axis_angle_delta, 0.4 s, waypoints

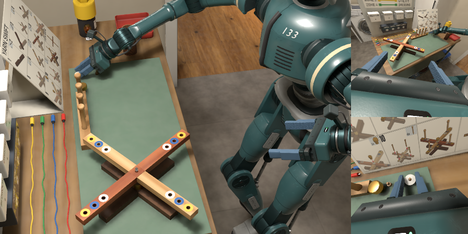R 624 -458 32, 80 -14 -58, -17 -99 0, 29. L 297 346 330, 64 -66 -39, -75 -66 -12, 110. Base. Camera 846 1063 1221, -26 -68 -69, -93 37 0

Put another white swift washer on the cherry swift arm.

right position: 0.0 0.0 0.9; rotation: 0.86 -0.51 -0.05 0.2; gripper: 2.3
